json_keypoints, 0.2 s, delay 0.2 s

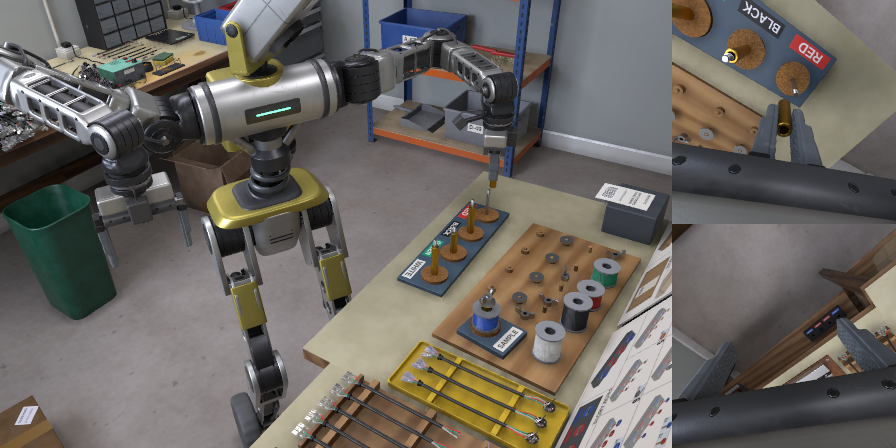R 352 -305 291, 0 0 -100, 0 100 0, 110. L 223 476 146, 1 1 -100, -77 64 0, 14. Base. Camera 1229 -304 868, -77 29 -56, 39 92 -7
{"right": {"points": [352.0, -305.0, 410.9, 351.9, -370.0, 290.9, 351.9, -240.0, 290.9]}, "left": {"points": [221.9, 475.1, 265.8, 209.7, 486.8, 145.8, 236.0, 464.7, 145.9]}, "base": [0.0, 0.0, 0.000]}

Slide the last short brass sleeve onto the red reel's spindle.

{"right": {"points": [352.1, -305.0, 411.1, 352.2, -370.0, 291.1, 352.2, -240.0, 291.1]}, "left": {"points": [206.1, 476.5, 257.1, 198.3, 483.7, 137.1, 213.9, 470.6, 137.1]}, "base": [0.1, 0.0, 0.000]}
